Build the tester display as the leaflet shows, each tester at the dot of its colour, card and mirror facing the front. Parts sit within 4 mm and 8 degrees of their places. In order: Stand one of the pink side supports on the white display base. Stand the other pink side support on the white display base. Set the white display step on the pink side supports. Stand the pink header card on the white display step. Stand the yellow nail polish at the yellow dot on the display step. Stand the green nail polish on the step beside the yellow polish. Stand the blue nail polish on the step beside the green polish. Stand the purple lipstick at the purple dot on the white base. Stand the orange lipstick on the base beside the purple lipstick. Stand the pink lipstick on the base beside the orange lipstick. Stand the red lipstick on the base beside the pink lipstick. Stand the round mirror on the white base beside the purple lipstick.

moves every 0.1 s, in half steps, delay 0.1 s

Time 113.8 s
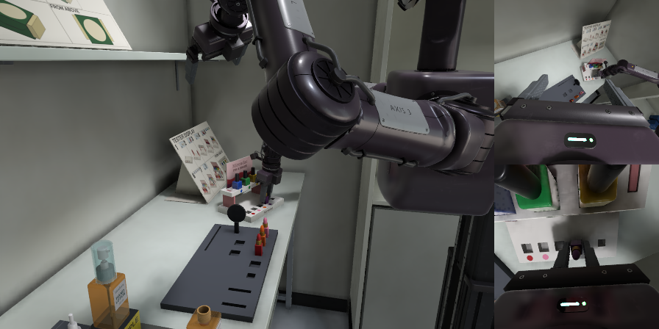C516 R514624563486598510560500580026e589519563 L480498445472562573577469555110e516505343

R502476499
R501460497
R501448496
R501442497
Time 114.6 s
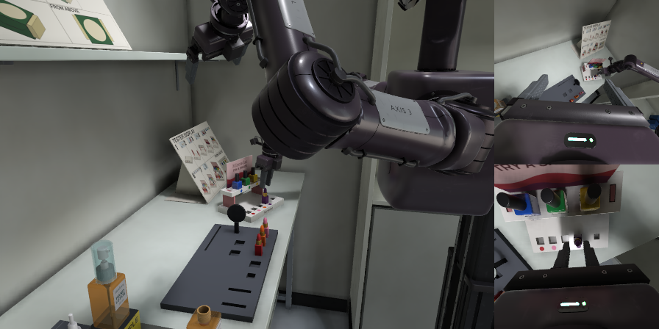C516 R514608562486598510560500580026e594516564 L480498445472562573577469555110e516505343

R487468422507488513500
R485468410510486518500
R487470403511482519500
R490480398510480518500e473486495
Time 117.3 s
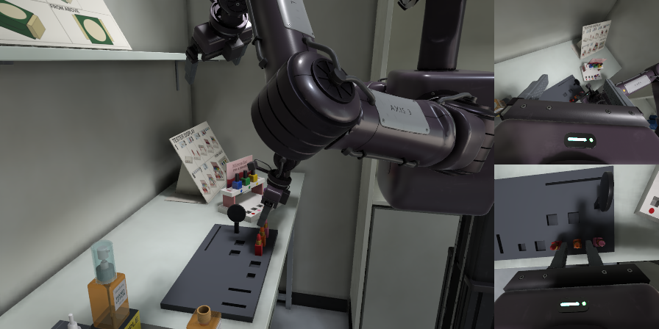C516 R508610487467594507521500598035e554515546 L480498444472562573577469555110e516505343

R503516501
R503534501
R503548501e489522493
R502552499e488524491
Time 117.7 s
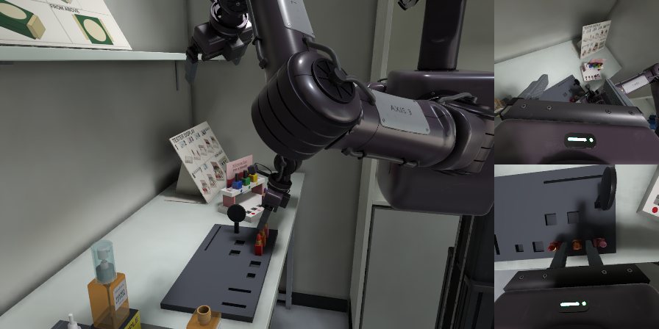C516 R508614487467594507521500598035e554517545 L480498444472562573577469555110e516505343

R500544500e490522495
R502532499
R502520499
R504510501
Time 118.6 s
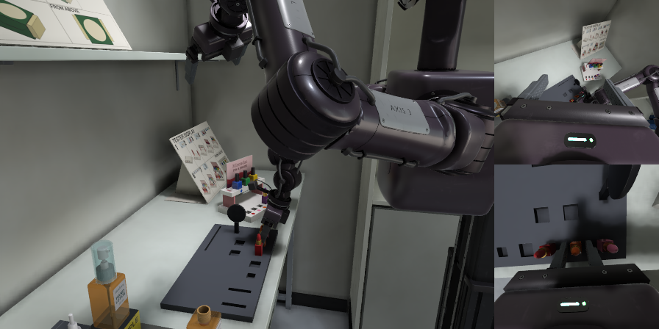C516 R509625487467594507521500598035e552522544 L480498444472562573577469555110e516505343

hold
hold
hold
hold
R502498499501500502493
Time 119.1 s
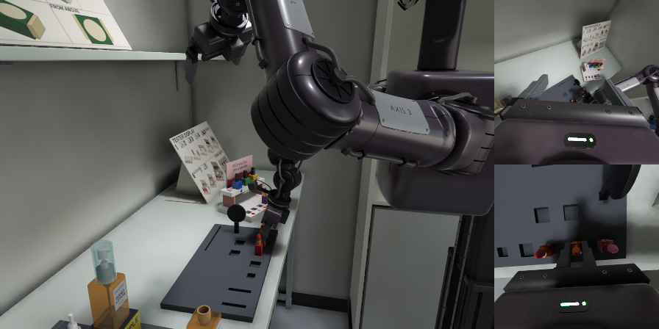C516 R509625487467594507521500598019e552522544 L480498444472562573577469555110e516505343

R502498499501500502504
hold
hold
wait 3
R500490500
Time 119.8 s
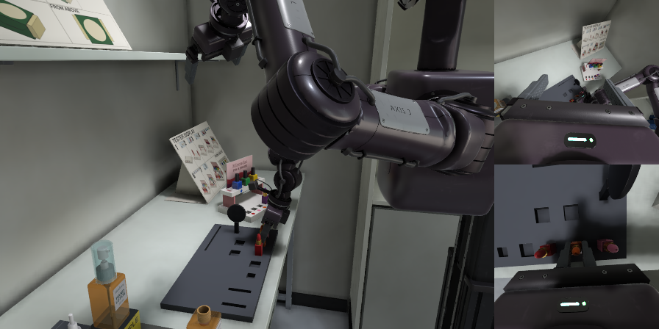C516 R509625487466594508521500598019e552522544 L480498444472562573577469555110e516505343

R500480500
R503468501
R503458503
R502440506498504501500
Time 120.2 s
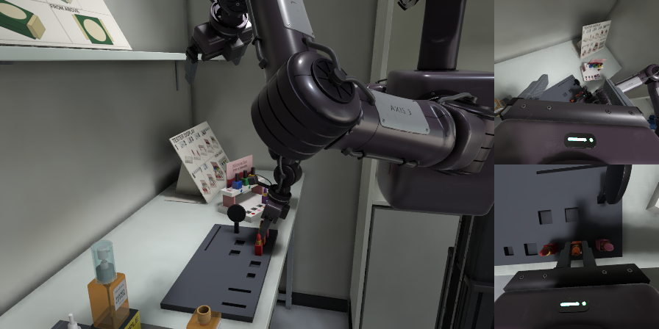C516 R509620487466594508521500598019e552520544 L480498444472562573577469555110e516505343

R502424512498508501500
R502420529499510503500
R503430544499510503500e544464529
R502454565497512503500e560478538
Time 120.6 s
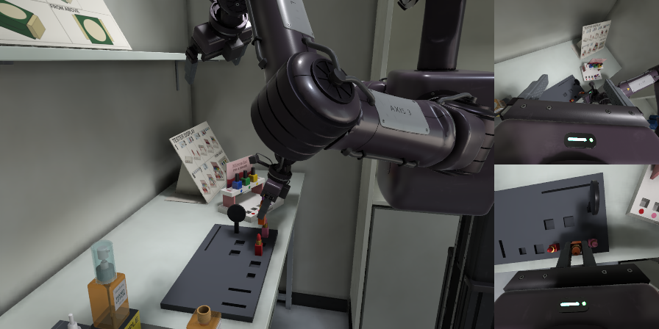C516 R508604492465593508527501596019e558513548 L480498444472562573577469555110e516505343

R501480582498514505500
R501504595498516505500
R502520603497518503500
R501526606498520501500
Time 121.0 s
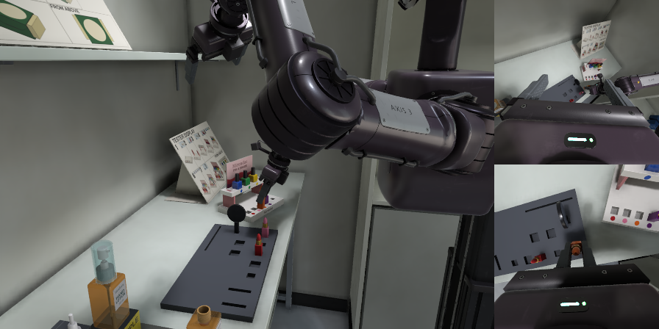C516 R508602510463593510537505593019e573512558 L480498444472562573577469555110e516505343

R503528605502520499500
R505526604503520497500
R503524605502520495500e528506507
R504526602504518492500e516502503
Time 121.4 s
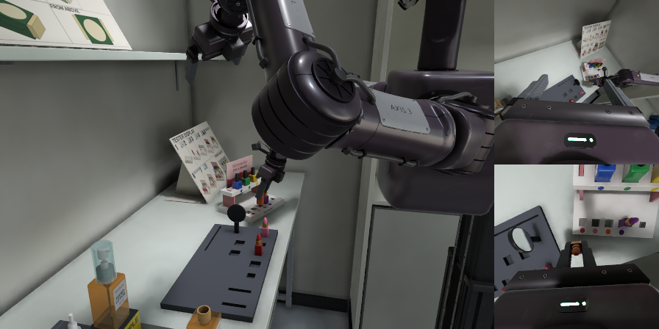C516 R509608534467593516551503586019e588517563 L480498445472562573577469555110e516505343

R504526596504514494500e511506502
R504530579503512497500e503506501
R502530559502510499500
R501524534
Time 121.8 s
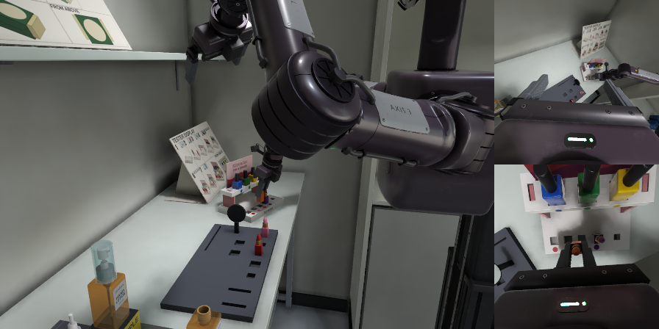C516 R509615553473594521560500580019e591518564 L480498445472562573577469556110e516505343

R504518511
R502510499
hold
hold
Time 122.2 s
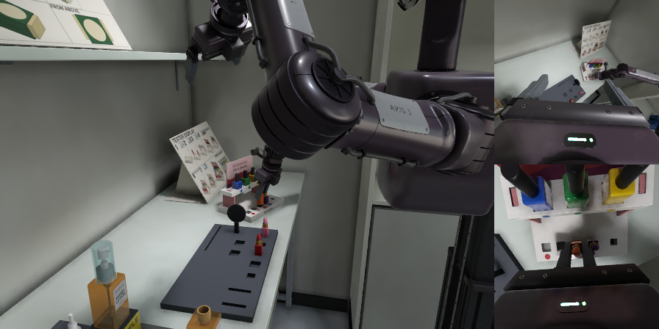C516 R509619557473594521561499579019e591519564 L480498445472562573577469555110e516505343

hold
hold
hold
R502496495
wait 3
R500500500
R500504500
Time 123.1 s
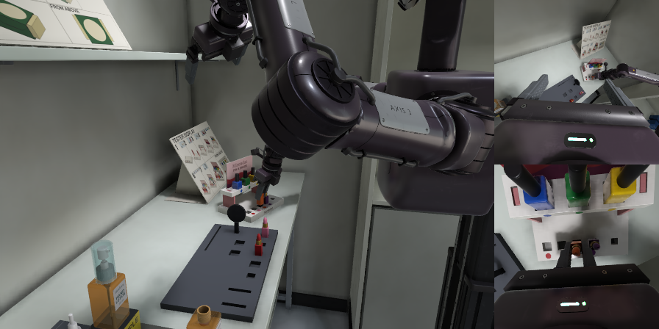C516 R509618556473594521561499579019e591519564 L480498445472562573577469555110e516505343

R499508498
R501510497498500501500
R501508497
R502508499
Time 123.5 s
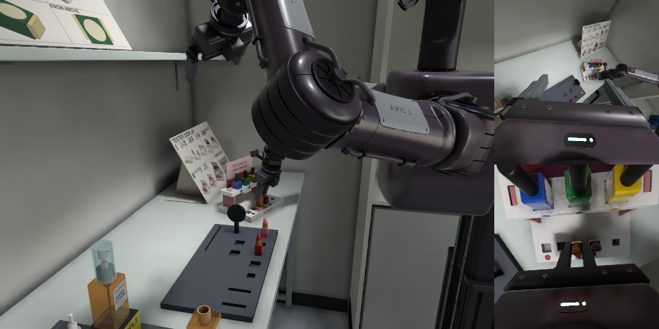C516 R509620556473594521561500579019e590519564 L480498445472562573577469555110e516505343

R502508499
R501508497
R501506497
R502506499
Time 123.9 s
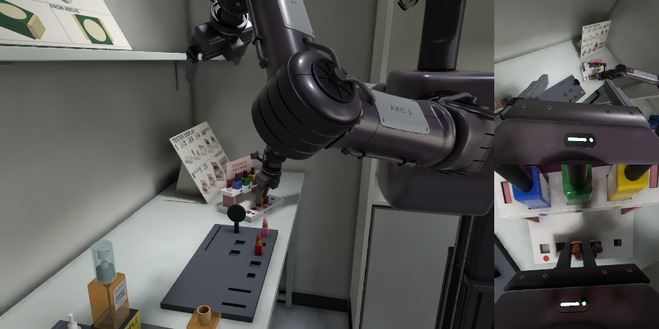C516 R509623556473594520561500579019e589520563 L480498445472562573577469555110e516505343

R502506499
hold
hold
hold
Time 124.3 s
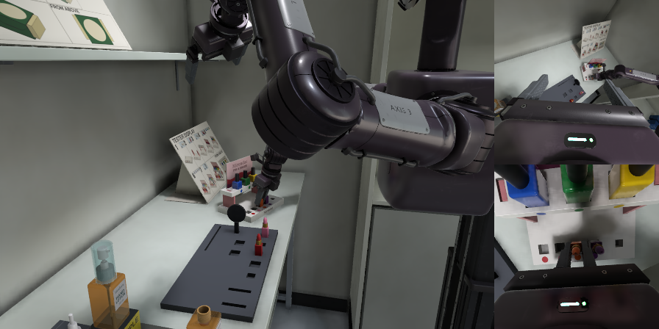C516 R509624556473594521561500579019e589520563 L480498445472562573577469555110e516505343

R501500497500500500510
R501500497500500500507
hold
R502498499
hold
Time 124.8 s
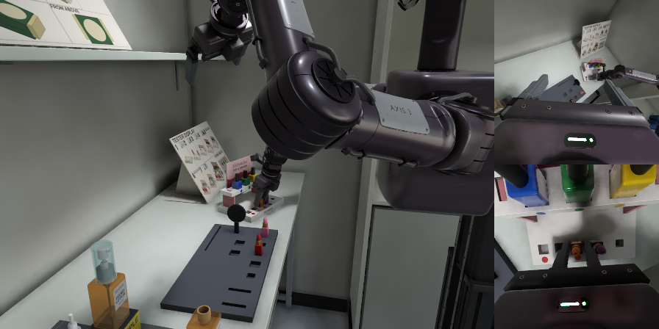C516 R508624556473594521561500579026e589520563 L480498445472562573577469555110e516505343

hold
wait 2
R501498497
hold
hold
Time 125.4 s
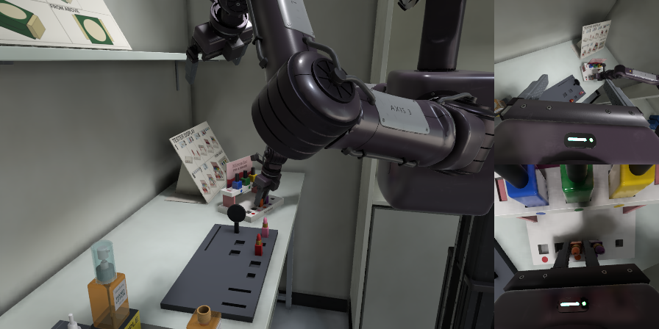C516 R509624556473594521561500579026e589520563 L480498445472562573577469555110e516505343

R502488499
R502476499
R501460497
R503450497
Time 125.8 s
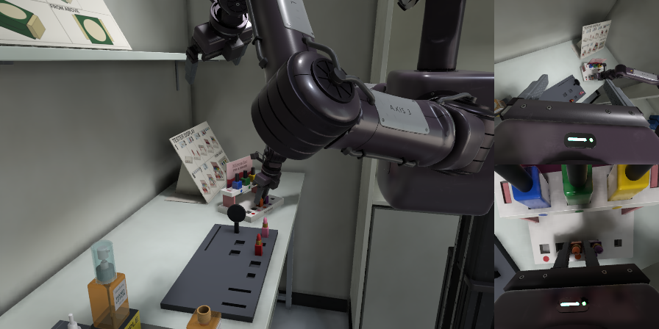C516 R508622556473594521561500579026e590520564 L480498445472562573577469555110e516505343

R501444497
R501446497
R501454485499498498500
R501460468499496498509
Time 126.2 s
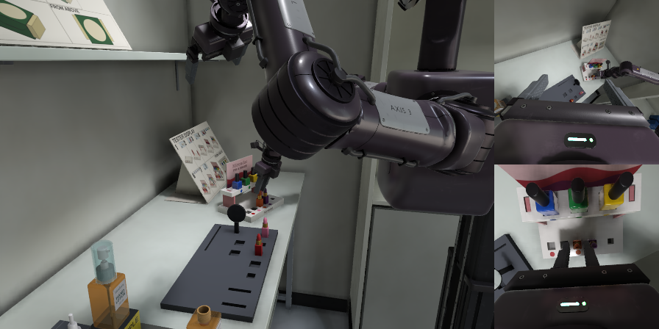C516 R509611556472594521561500579026e593518564 L480498445472562573577469555110e516505343

R503462442500490500500
R504464420500484500500e482484496
R507472404500478500500e470482493
R509484393498474501500e463488492
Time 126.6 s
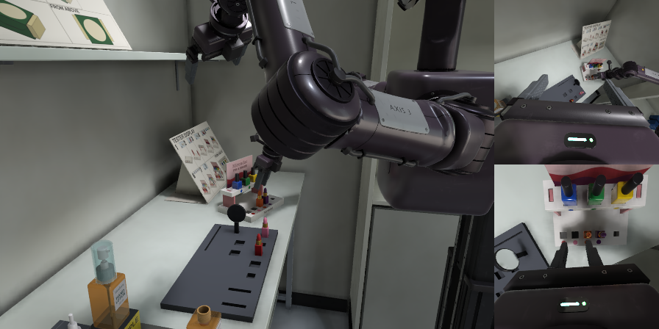C516 R509603545472594518555500584035e592516564 L480498445472562573577469555110e516505343

R510500390500474500500e454488489
R508510391500474500500
R507518394500474500500
R507524398500476500500
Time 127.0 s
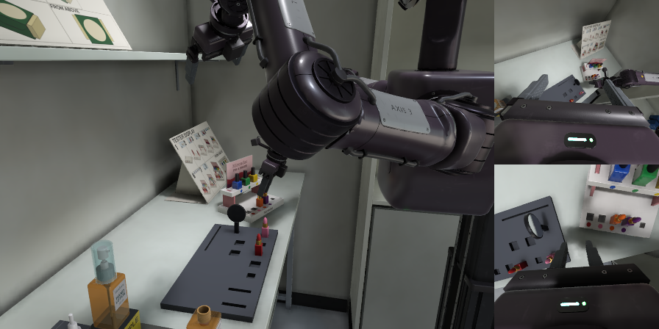C516 R510602521468594512537500593035e583513561 L480498445472562573577469555110e516505343

R506524415502480499500
R505524435502486499500
R504522458500492500500
R503516480498496501500
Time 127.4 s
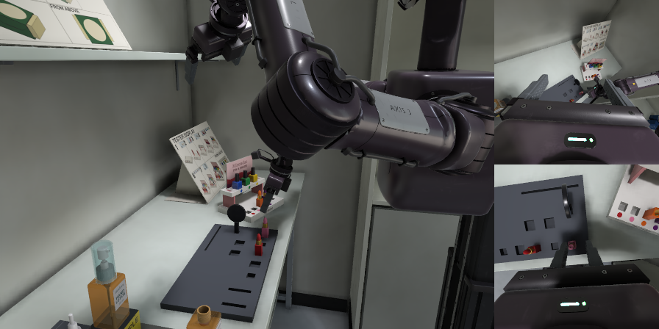C516 R511607503467594509523499597035e569514556 L480498444472562573577469555110e516505343

R502508493
hold
hold
hold
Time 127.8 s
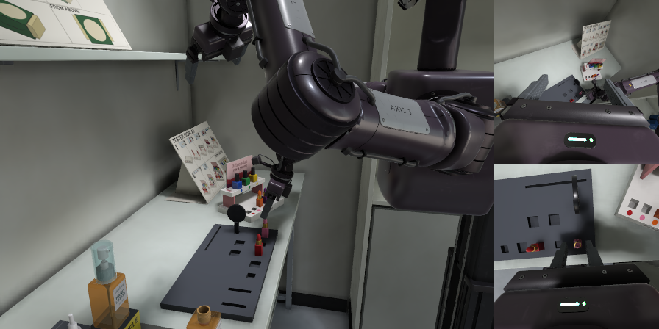C516 R511610500467594507521500598035e567515555 L480498444472562573577469555110e516505343

hold
hold
R503498501
hold
R503500501
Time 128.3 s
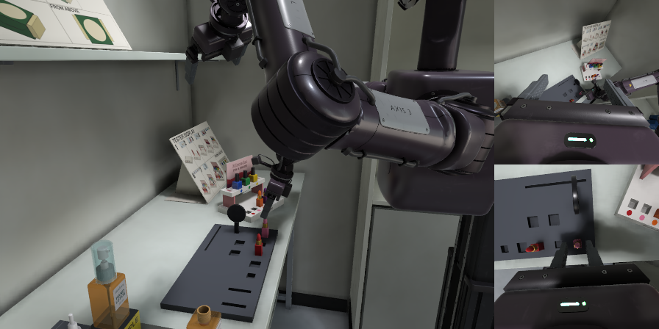C516 R511610500467594507521500598035e567515555 L480498444472562573577469555110e516505343

hold
hold
hold
R502506499
R502516499
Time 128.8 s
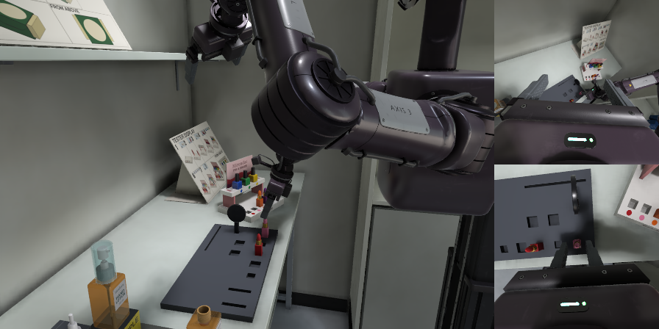C516 R511610500467594507521500598035e567515555 L480498444472562573577469555110e516505343

R502534499500498500500e490510495
R502548499
R502550499
R502544499
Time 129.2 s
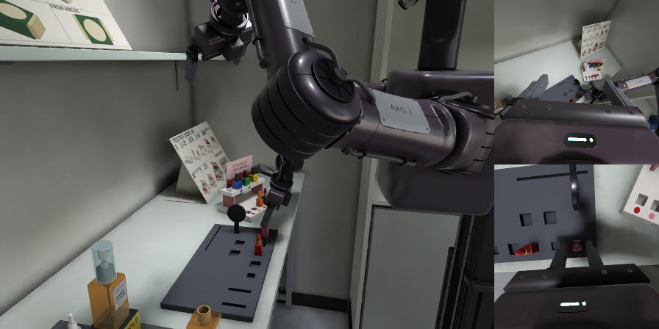C516 R511619500467594507521500598035e566518554 L480498444472562573577469555110e516504343

R502532499
R502520499
R502510499
hold
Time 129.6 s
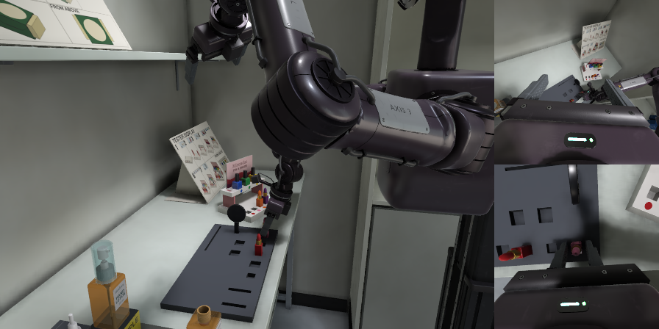C516 R511625500467594507521500598035e564522554 L480498444472562573577469555110e516504343

hold
R502498499501500502478
hold
hold
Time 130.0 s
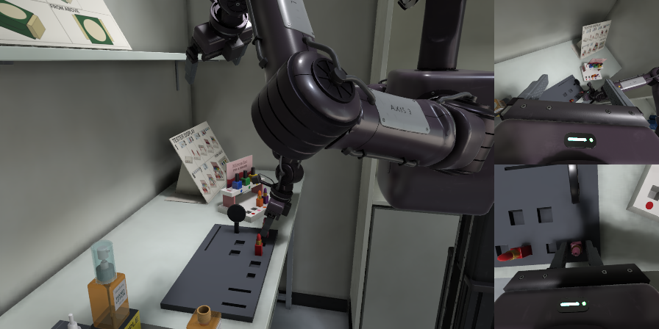C516 R511625500466594507520500598035e564522554 L480498444472562573577469555110e516504343

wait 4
R502498499500500500493
R502498499500500500504
hold
hold
hold
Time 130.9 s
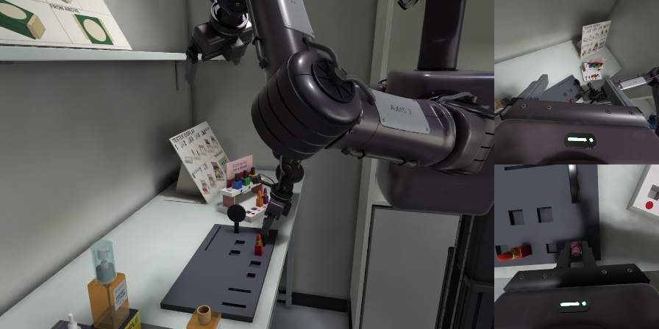C516 R511625500466594507521500598019e564522554 L480498444472562573577469555110e516504343

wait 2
R502490499
R503480501
R501472504
R500468511500502500500
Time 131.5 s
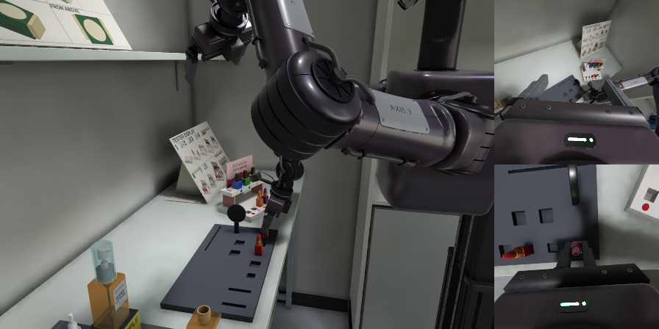C516 R511623501466594507520500598019e565521554 L480498444472562573577469555110e516504343

R497462533498506501500
R494460555498512501500
R491458577496520501500e555482525
R487460591497526503500e561484523
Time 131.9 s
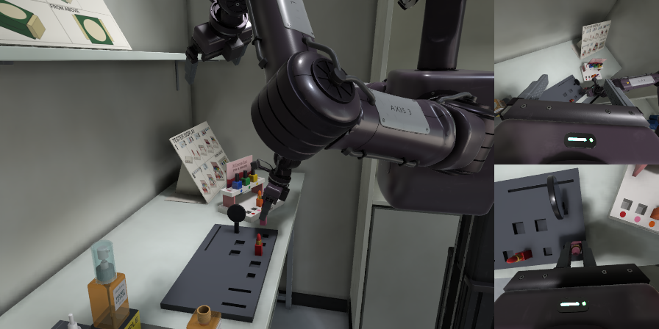C516 R510615509467594508527501596019e572518558 L480498444472562573577469555110e516505343

R486474600498528501500e553494518
R483492603500530500500e531502510
R481508604501530497500e514500504
R484518599503528497500
